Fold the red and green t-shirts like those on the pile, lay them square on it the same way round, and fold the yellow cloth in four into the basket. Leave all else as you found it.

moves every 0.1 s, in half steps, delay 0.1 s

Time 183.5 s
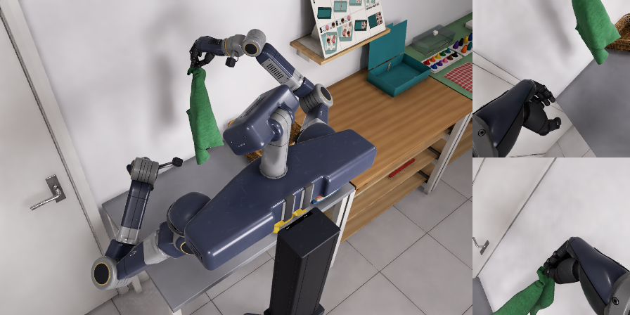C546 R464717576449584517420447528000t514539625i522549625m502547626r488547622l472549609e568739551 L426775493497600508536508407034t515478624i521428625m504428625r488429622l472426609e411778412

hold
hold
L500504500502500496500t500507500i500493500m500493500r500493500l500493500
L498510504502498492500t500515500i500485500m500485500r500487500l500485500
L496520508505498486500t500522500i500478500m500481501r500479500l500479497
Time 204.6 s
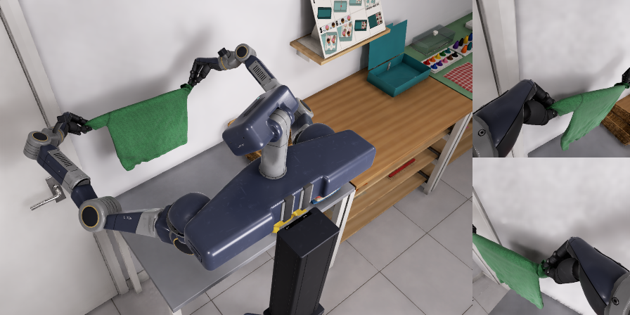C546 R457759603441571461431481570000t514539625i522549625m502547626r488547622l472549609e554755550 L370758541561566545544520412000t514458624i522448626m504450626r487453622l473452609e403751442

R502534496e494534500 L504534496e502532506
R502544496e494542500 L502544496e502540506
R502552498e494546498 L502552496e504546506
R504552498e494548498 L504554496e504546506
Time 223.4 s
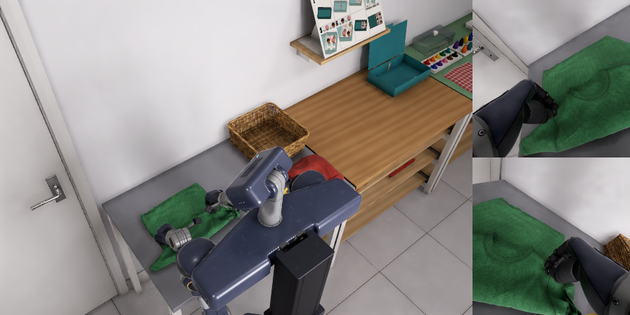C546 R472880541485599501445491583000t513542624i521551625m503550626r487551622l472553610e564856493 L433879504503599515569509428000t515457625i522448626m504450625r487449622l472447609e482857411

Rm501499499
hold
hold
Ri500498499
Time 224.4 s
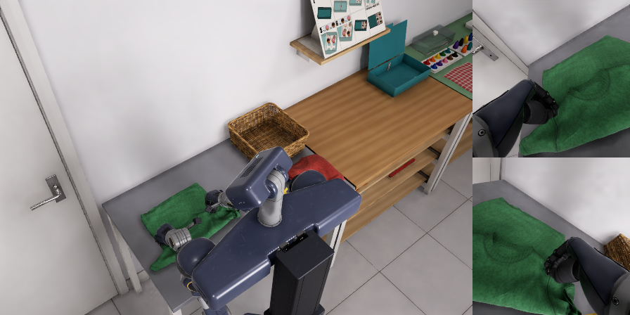C546 R472880541485599501445491583000t514542624i522551626m504551625r487551622l472553610e564856493 L433880504503599515569509428000t514457624i522448626m504450625r487449622l472447609e482857411

Lm500501500
Rt501502499i499500500m499500500r500502500l500501500 Lt500498499i500501500m500499500r500498500l500499500
Rt501493500i500508501m500508500r500508500l500506500 Lt500507501i500493501m500492501r500492500l499494500
R504500498t501485501i501514501m500513501r500516501l500515500 L502500498498496500500t500516501i500490500m500485501r500484500l501489500
R504502500500502498500t501483500i500516500m500515500r501512500l500515500 L502502498496494500500t500518500i500484500m500488500r500487500l500486500
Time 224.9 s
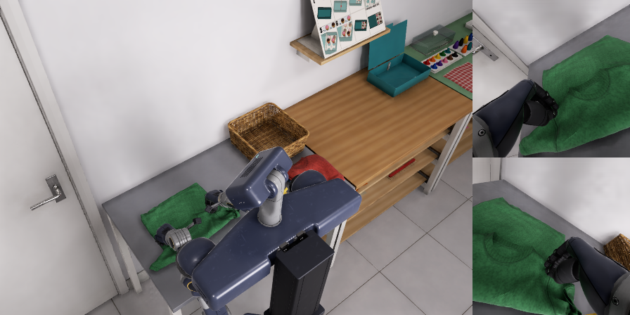C546 R472880541485599501445491583002t514539624i521555626m504555625r487556622l472557610e564856493 L433880504503599515569508429001t514461624i522445626m504445626r487444622l472443609e481857411

R504502500498504496500t501489500i499511499m500511500r501508499 L504504498496494500500m500489500r500491500
R506504500498504496500r500506499l501505500 L504504496496492502500r500495500l500492500
R506504500498504496500 L504504496496490502500t501501500i499498499
R506504500500504496500 L504504498496490500500
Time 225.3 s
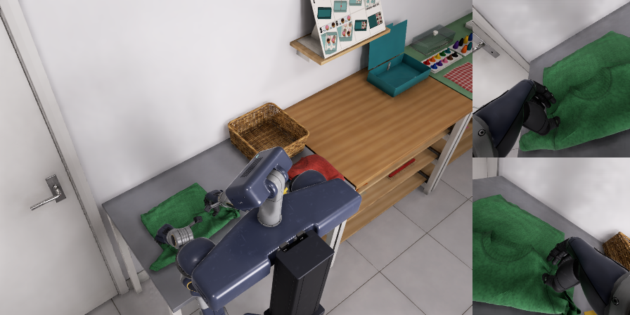C546 R473881541488599500447494585029t515525624i521569625m504569625r488569621l473571610e564856495 L433881504502599512573507432030t514476624i522431626m504432626r487431622l472430610e479858411

R506502500500504496500 L504504498496492500500
R504502498498504496500 L504502498496492500500m500499499
R504502500 L502502496496494500500
R502502500500502498500 L502502498498496500500
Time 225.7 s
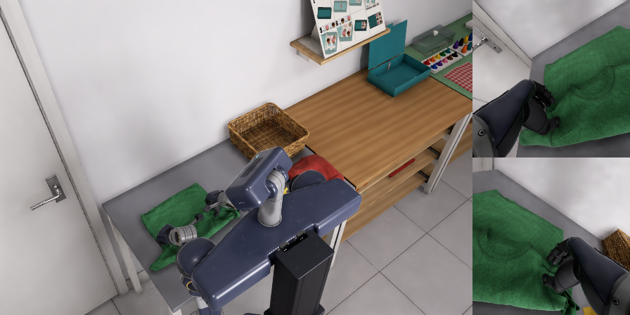C546 R474881541491600499450496586030t515525624i521569625m504569625r487570621l473571610e564856496 L434881503501600509578505437030t515476624i521431625m504431625r487430622l472428610e474858411

R502500498 L502500498
hold
hold
hold
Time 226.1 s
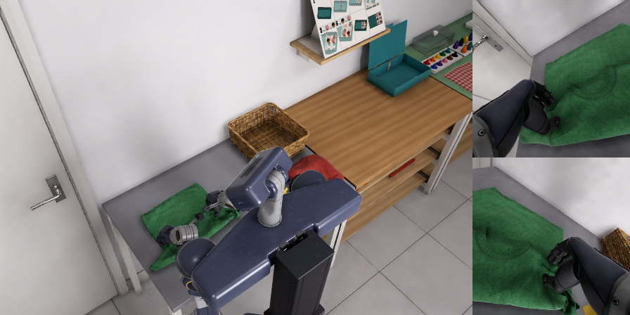C546 R474882541491600500450496587030t515525624i521569625m504569625r487570621l473571610e563856496 L434882503501600508578504438030t515476624i521431625m504430625r487430622l472428610e474858411

R502502500 L502502498
R502504500 L502504498
R500508498 L502508498
R500512498 L502512498
R502516498500500498500 L502516498
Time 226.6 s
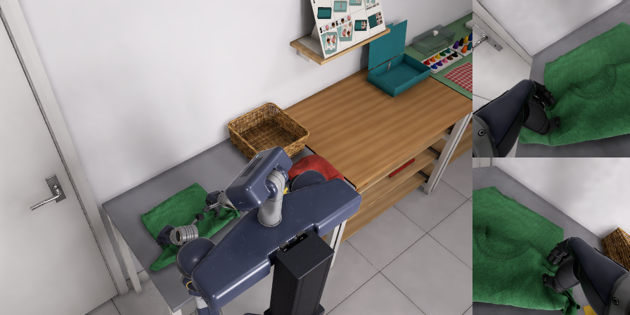C546 R474883542491600500450496587030t515525624i521569625m504569625r487570621l473571610e563856495 L434883503501600508578504438030t515476624i521431625m504430625r487430622l472428610e476858411

R502518498 L502518498498500498500e516500503
R500516496 L502518498e514500503
R502514498 L502514498500500500500e512498500
R502510498 L502508498
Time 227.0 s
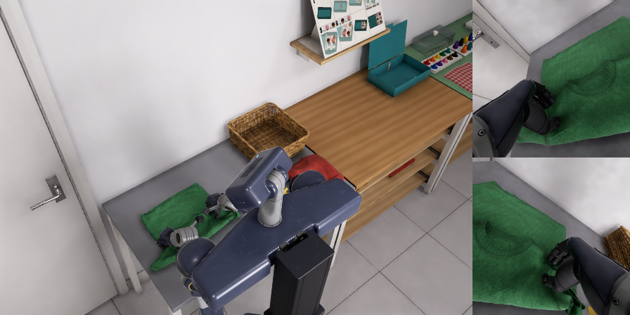C546 R474887541492600499450497587030t515525624i521569625m504569625r487570621l473571610e564856493 L435887503502600507578503438030t515476624i521431625m504430625r487430622l472428610e479858411

R500506498 L500506498
hold
hold
Rt500499500
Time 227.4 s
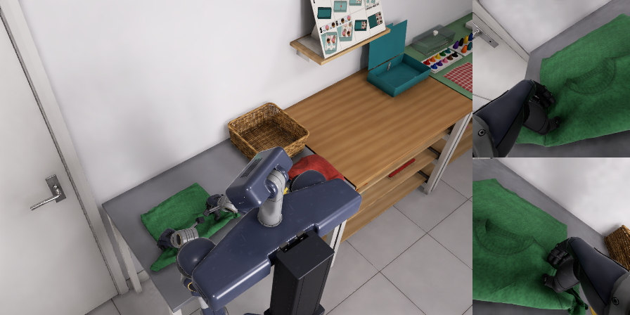C546 R474888541492600499450497587030t515525624i521569625m504569625r487570621l473571610e564856493 L435888503502600507578503438030t515476624i521431625m504430625r487430622l472428610e480858411

hold
Rm500501500
Rt500503501i500496500m500496500r500496500l500496500 Lt500497500i500503500m500503500r500505500l500504500
Rt500504500i500495500m500495500r500495500 Lt500496500i500504500m500504500r500506500l500505500
Rt500504500i500495500m500495500r500495500l500495500 Lm500504500r500506500l500505500
Rt500505500i500495500m500495500r500495500l500495500 Lt500496500i500504500m500504500r500506500l500506500
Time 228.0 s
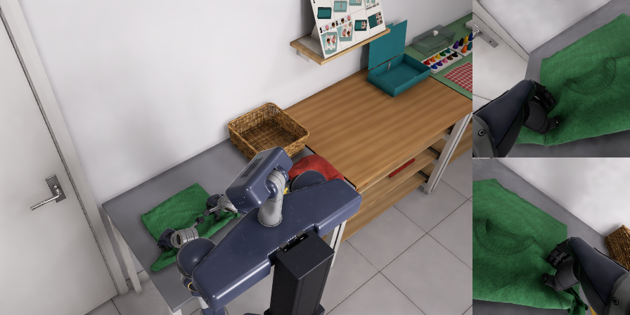C546 R474888541492600499450497587023t515527624i521565625m504565625r487566621l473567610e563856493 L435888503502600507578503438024t515473624i521434625m504434625r487436622l472433610e480858411

Ri500495500m500495500r500495500l500494500 Lt500496500i500504500m500504500r500506500l500506500
Rt500505500i500494500m500495500r500495500l500494499 Lt500496500i500504500m500504500r500506500l500506500
Rt500506500i500494500m500494500r500495500l500494499 Lt500496500i500504500m500504500r500506499l501506500
Rt500506500i500494500m500494500r500495500l500495500 Lt500496500i500504500m500504500r500506499l501506500
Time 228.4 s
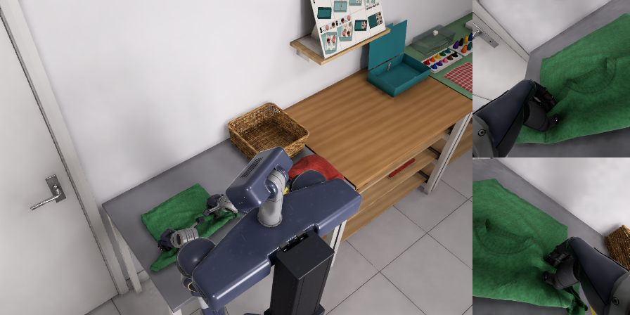C546 R474888541492600499450497587012t515532625i521559626m504559626r487559622l473559609e563856493 L435888503502600507578503438015t515469624i521439625m504439625r487443622l472441610e480858411

Rt500506500i500493500m500494500r500495500l500496500 Lt500495500i500504500m500504500r500506500l500506500
Rt500507499i500493499m500494499r500495500l500495500 Lt500495500i500505500m500505500r500505500l500506500
Rt500508499i500492498m500494499r500495500l500495500 Lt500494500i500505500m500505500r500505500l500506499
Rt500504499i500492498m500494499r500495500l500495500 Lt500494500i500505500m500505500r500504500
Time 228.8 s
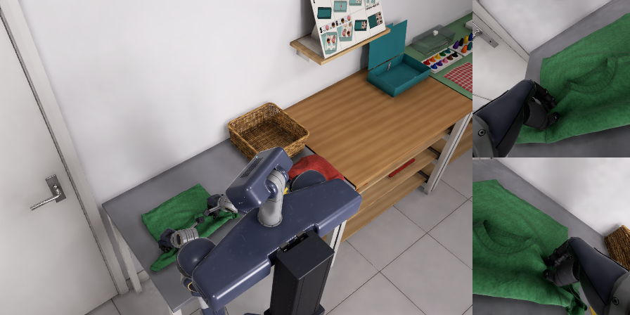C546 R474888541492600499450497587004t515534625i521553626m504553626r487553622l472553609e563856493 L435888503502600507578503438006t515465625i521444626m504444625r487450622l472449609e480858411

Rt500503499m500494499r500495500l500496500 Lt500493500i500506500m500505500
Rt500510497i499496498m500497498r500495500 Lt500492499i500506499m500505500l500501500
Rt501520494i499492497m501496497 Lt500491499i500508498m500505500
Rt502527490i499489495m501495496 Lt500494498i500504499m500502499
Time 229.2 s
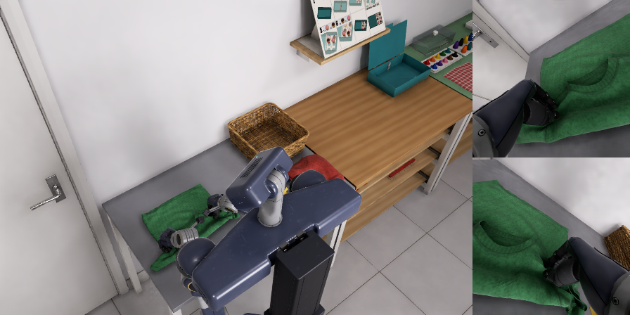C546 R474888541492600500450496587002t515534626i521550625m504551625r487547622l472549609e563856493 L435888503502600507578503438000t515463626i522447626m504448626r487453622l472451609e480858411

Rt503528489i499489495m501494497 Lt501485495i499508497m500503498
Rt503528489m500493497 Lt502477491i498513495m500506496
Lt502471489i498515494m500508496
hold
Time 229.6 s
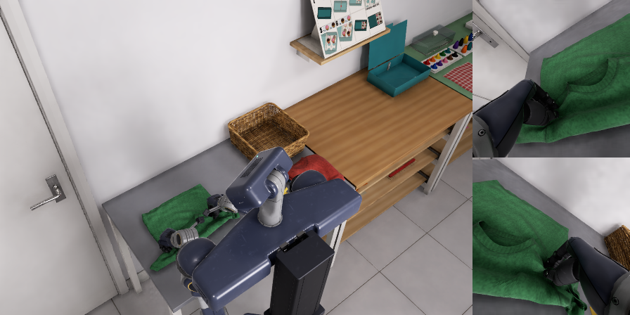C546 R474888541492600499450497587000t515535625i522550626m503551626r487547622l472549609e563856493 L435888503502600507578503438000t515462626i521448626m503449626r487453622l472451609e480858411

hold
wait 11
R502500498e504500504 L502498498
R504496498 L502496496502502500500
R504490496502498502500 L502490494502504500500
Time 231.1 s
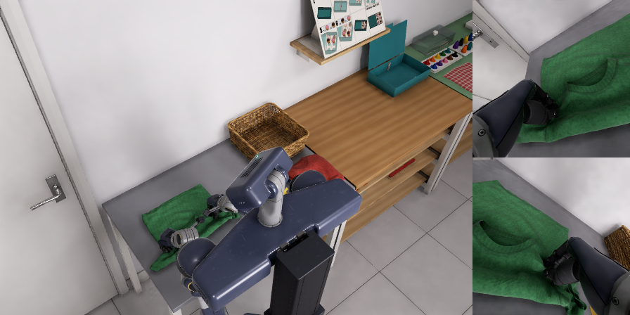C546 R474887541492600500450497587000t515536625i523551626m503551626r487547622l472549609e564856493 L435888503502600508578503438000t515461626i521448626m503449626r487453622l472451609e481858411

R506484492502498504500 L504484492504506500500
R508478490502496504500t502525490 L506478490506508500500
R508476490500496504500 L506476488506508500500
R508476490500496506500 L506474488504508502500
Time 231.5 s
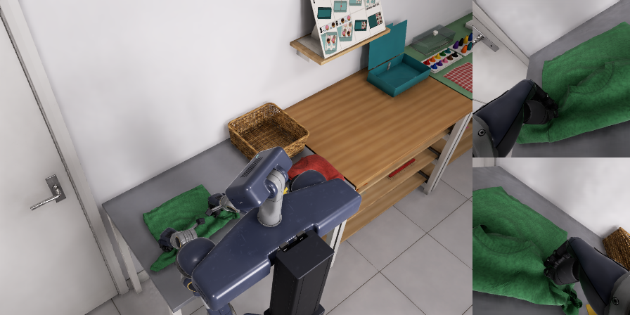C546 R475883540489599500448494585000t515538625i523551626m503551626r487547622l472549609e564857488 L436883502502599511575506434000t515461626i521448626m503449626r487453622l472451609e488856411

R506476490502496504500 L506476488504508502500
R506478492502496504500 L504480490504508500500
R506480492502496504500 L504482490504506500500
R504486494 L502486492504504500500
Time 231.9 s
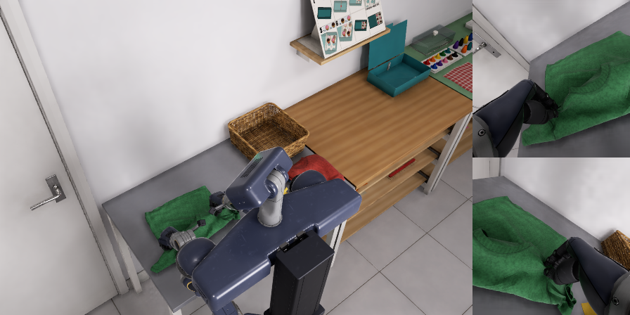C546 R476879538486599501446492584000t515538625i523551626m503551626r487547622l472549609e563858481 L437879500502599514571508430000t515460626i521448626m503449626r487453622l472451609e492855410

R504492496 L502492496
R504496498 L502496498
hold
hold
hold
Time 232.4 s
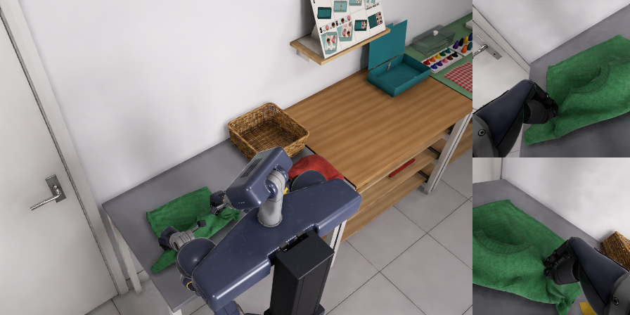C546 R477878538486599501446491583000t515538625i523551626m503551626r487547622l472549609e563858480 L437878499503599515570509429000t515459625i521448626m503450625r487453622l472451609e493855410

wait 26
Rt502520492i497490496m501496498r500503500l500502500
R500500498t500506497i498502499m501506499r500507500l498509501
Rt500491500i499514501m501514500r500516500l499519501
Rt500486500i500516500m501512499r500517500l500519500
Rt500484500i500516499m500513500r501511500l502511499
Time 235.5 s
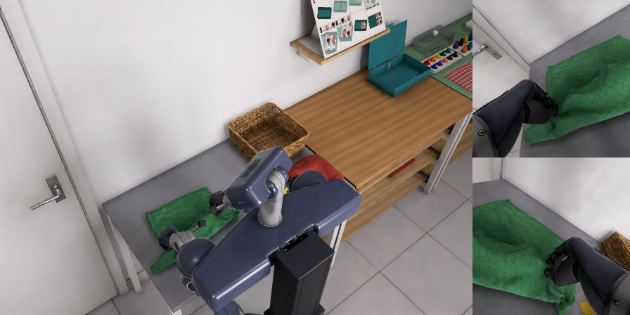C546 R477878538486599501446491583017t515531624i521563626m504563625r487561622l471566610e563858480 L437878499502599515570509429000t515459625i521448626m503450626r487453622l472451609e493855410

Rt500492500i500507499m500507500r500508500l501505499
Rt500498500i500502499r500505500
Ri500499500
hold
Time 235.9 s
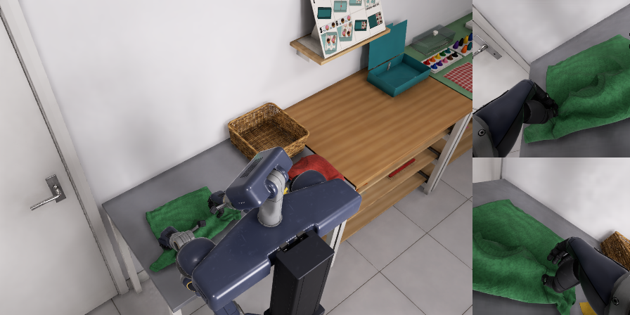C546 R477878538486599501446491583031t515524624i521570625m504569625r487570622l472571609e563858480 L437878499502599515570509429000t515459625i521448626m503450626r487453622l472451609e493855410

R502500498
R502502498
hold
R500504498
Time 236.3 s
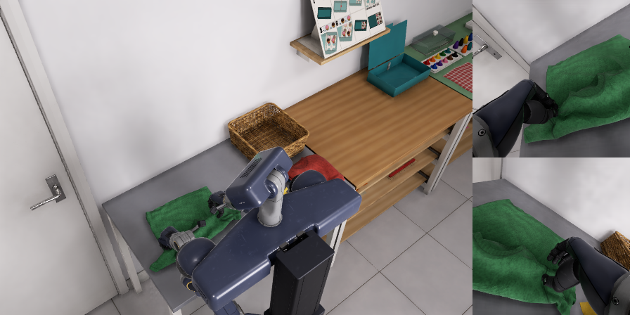C546 R477878538486599501446491583031t515524624i521569625m504569625r487570622l472571609e562858479 L437878499502599515570509429000t515459625i521448626m503450626r487453622l472451609e493855410

hold
R502502498
R502502498
hold
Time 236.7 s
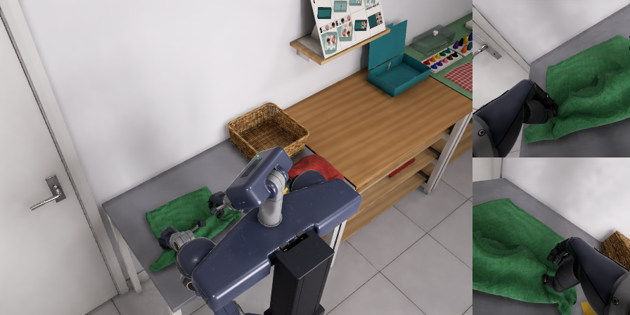C546 R477879538486599501446492583031t515524624i521569625m504569625r487570622l472571609e562858478 L437878499502599515570509429000t515459625i521448626m503450626r487453622l472451609e493855410

hold
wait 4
R500498498
hold
R500500498
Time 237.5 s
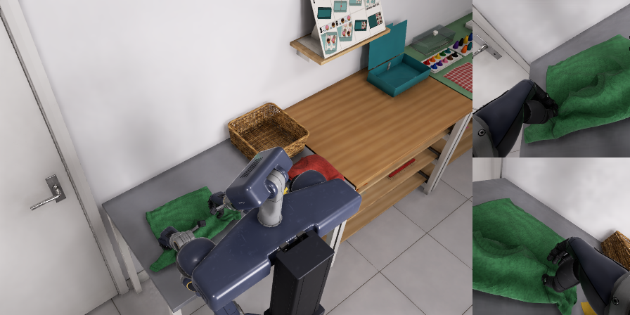C546 R477879538486599501446491583031t515524624i521569625m504569625r487570622l472571609e562858478 L437878499502599515570509429000t515459625i521448626m503450626r487453622l472451609e493855410

hold
hold
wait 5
Le486504493
hold
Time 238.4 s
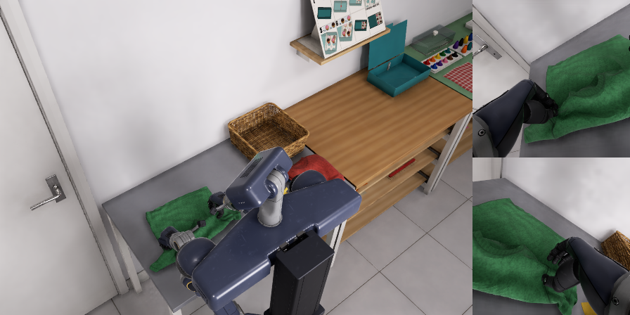C546 R477879538486599501446491583031t515524624i521569625m504569625r487570622l472571609e562858478 L437878499502599515570509429000t515458625i521448626m503450626r487453622l472451609e492855410

Le480504491
R502496498 L500498498500502500500
R502492500 L500496498
R504486500 L502496496500504500500
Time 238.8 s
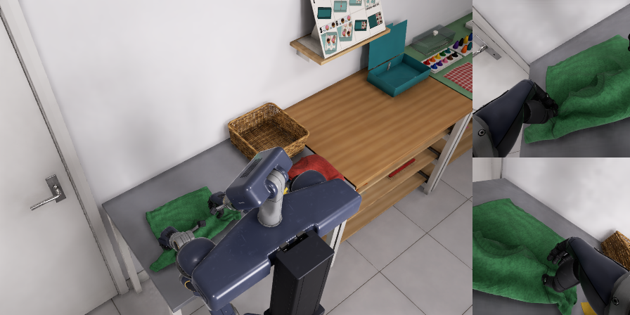C546 R477878538486599501446491583031t515524624i521569625m504569625r487570622l472571609e562858479 L437877499503599515569509429000t515458625i521448626m503450626r487453622l472451609e489856408

R506480500 L504494494502506502500
R508476502 L504492492502508502500
R508474504e511496530 L504490490502510502500
R510476506e511496528 L506490488502510502500
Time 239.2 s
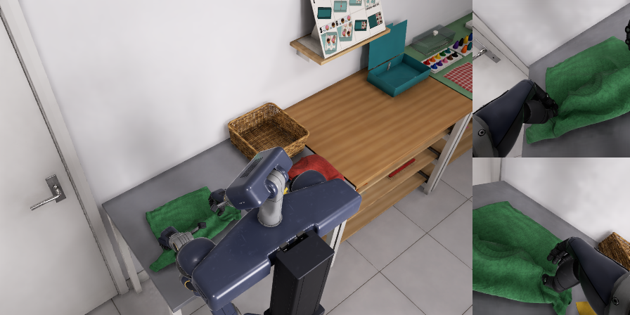C546 R478874539486599501446491583031t515524624i521569625m504569625r487570622l472571609e564858484 L438876498502599516565510425000t515458625i521448626m503450626r487453622l472451609e492855408

R514476507500498500500e509496522 L507490486504510502500
R518478507e507498514 L507490484504512502500
R520480509500496500500e508498510 L509490482502514502500
R520482509500490498500e508498508 L511490482502514502500
